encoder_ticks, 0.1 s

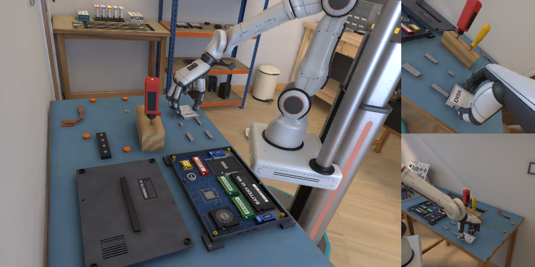R joints 19 -11 137 37 45 -99, 469 -12 826, 0 0 -100, 84 54 0, 56, tips 21 27 177, 34 105 178, 9 105 177, -14 57 94, -31 55 85. Torso joints 356. Base. Camera 361 1015 1345, 3 -85 -52, -99 -11 13
2259,1927,3612,2470,2564,927,56,21,27,177,34,105,178,9,105,177,-14,57,94,-31,55,85,356,0,0,2048

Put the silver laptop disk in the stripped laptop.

2261,1929,3615,2477,2562,918,53,21,31,176,34,101,177,9,105,178,-14,57,94,-30,55,85,356,0,0,2048
